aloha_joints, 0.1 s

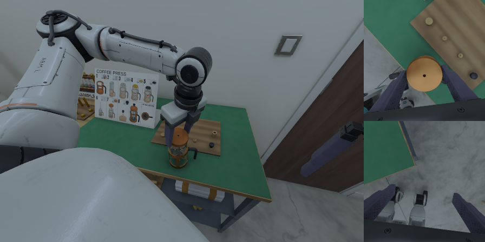R joints 115 34 -93 101 -67 97 -112, 422 -128 235, 0 0 -100, 0 -100 0, 128. L joints 129 53 -116 128 105 -93 153, 347 269 166, 3 23 -97, 100 -9 1, 76. Torso joints 365. Base. Head 42 40. Camera 133 57 492, 57 51 -64, 67 -74 0
[2.244, 0.932, -2.026, 2.239, 1.829, -1.629, 2.672, 0.59, 2.010, 0.588, -1.625, 1.762, -1.174, 1.687, -1.953, 1.00, 0.365, 0.000, 0.000, 0.000, 0.736, 0.699]

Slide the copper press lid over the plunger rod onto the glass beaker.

[2.241, 1.004, -2.035, 2.239, 1.831, -1.589, 2.614, 0.55, 2.010, 0.588, -1.625, 1.763, -1.175, 1.686, -1.952, 1.00, 0.365, 0.000, 0.000, 0.000, 0.733, 0.700]
